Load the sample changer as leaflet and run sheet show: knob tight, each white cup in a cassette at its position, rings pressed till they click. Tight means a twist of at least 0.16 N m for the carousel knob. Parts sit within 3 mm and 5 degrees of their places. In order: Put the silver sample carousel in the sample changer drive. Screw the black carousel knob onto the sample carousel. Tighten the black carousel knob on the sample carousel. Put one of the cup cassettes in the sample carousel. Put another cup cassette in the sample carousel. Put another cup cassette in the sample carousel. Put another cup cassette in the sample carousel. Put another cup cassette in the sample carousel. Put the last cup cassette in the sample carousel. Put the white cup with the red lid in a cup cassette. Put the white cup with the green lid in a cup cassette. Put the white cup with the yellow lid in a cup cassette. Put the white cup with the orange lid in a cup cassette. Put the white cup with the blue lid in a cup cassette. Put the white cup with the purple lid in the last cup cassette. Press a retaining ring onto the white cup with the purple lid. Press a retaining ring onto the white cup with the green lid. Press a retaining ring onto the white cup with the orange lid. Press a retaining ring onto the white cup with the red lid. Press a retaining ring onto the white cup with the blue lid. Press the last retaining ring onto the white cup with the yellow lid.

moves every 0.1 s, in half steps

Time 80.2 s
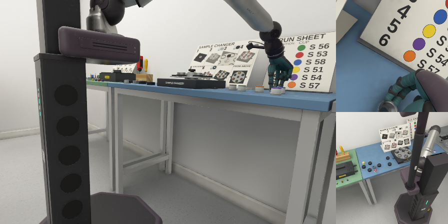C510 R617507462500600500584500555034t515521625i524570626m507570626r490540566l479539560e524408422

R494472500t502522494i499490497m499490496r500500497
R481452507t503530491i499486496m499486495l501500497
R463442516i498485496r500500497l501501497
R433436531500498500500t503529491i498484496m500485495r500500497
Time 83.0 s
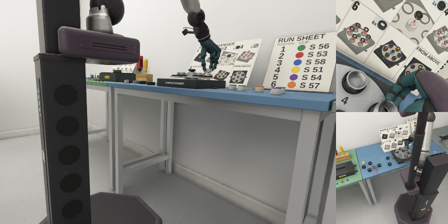C510 R548488492500600500581500559031t515522624i523570625m506569625r490543556l478542551e484367441

R501508496
R501516496
R501522496
R501520498
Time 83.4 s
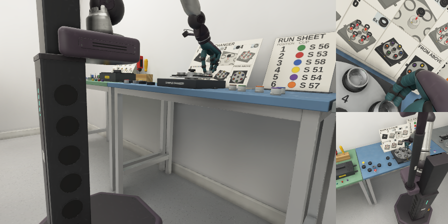C510 R549491492500600500581500559031t515522624i523570625m506569625r490543556l478542551e486368441

R499516497t502527491i499486496m500487495
R499512497
R499510497
R499508497
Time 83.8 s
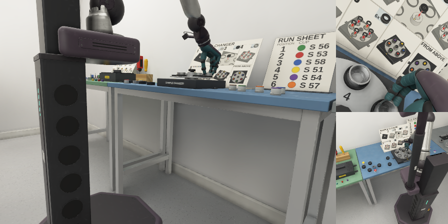C510 R549493492500600500581500559031t515523624i524569625m506569625r490543556l478542551e488369441

hold
hold
R498500499
hold
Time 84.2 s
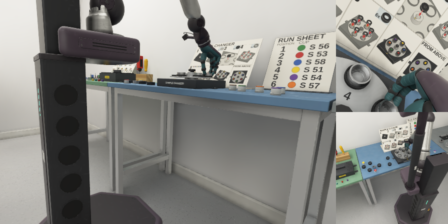C510 R549494492500600500581500559031t514522624i524569625m506569625r490543556l478542551e489369441

hold
R499498497t502521495i498489498m500490497
R499494497t501507499i499496499m500496499
R499482497t500499500i500501500m500501500
R497468501t500497500i500503500m500503500
R487452508500498500500t500496500i500505500m500505500
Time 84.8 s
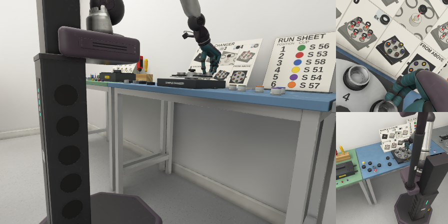C510 R549491492500600500581500559036t515520624i524571625m507571626r490543556l478542551e487368441

R471442520500494500500t500488500i500514500m500514500r500499502l500499501
R441446540500488500500t500490500i500511500m500512500r500498506l501498505
R414458559500482500500t500494500i500507500m500508500r500500505l500499504
R390474576500476500500m500501500r500499503l500499503
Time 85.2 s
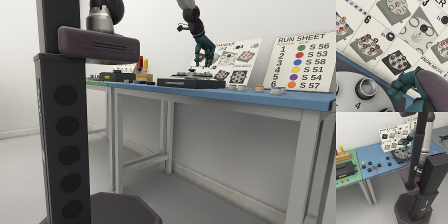C510 R540482498500600500577500564058t514510624i524583625m507583626r490541561l478540555e476363442

R379488583500472500500r500500502l500500502
R373500587500470500500r500500502
R373506587500470500500r500501503l501500502
R373512587500470500500r500500502
